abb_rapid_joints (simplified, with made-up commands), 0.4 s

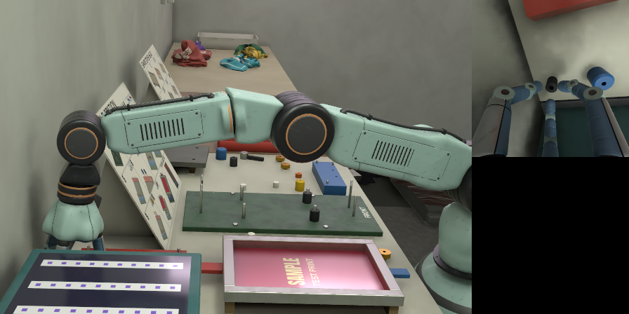R joints 9 58 31 3 75 -130, 693 -108 43, 12 0 -99, -51 86 -6, 30, tips 0 -23 146, 20 11 147, -20 12 146. Torso joints 208. Base. Camera 784 832 561, -36 -88 -30, -93 36 5
MoveAbsJ [9.1,57.8,30.7,2.8,74.8,-130.4], v10, fine, tool0;
g_MoveTo 30.2;
Set_thumb [0.0,-23.4,146.2];
Set_index [19.9,11.1,146.6];
Set_middle [-20.1,11.6,146.3];
Set_torso [208.1];
Set_base [0.0,0.0,0.0];

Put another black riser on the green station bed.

MoveAbsJ [9.1,58.2,33.4,2.9,71.5,-130.6], v60, fine, tool0;
g_MoveTo 20.5;
Set_thumb [0.0,-19.3,146.2];
Set_index [14.9,9.1,146.6];
Set_middle [-16.1,9.6,146.3];
Set_base [-0.1,-0.1,0.0];
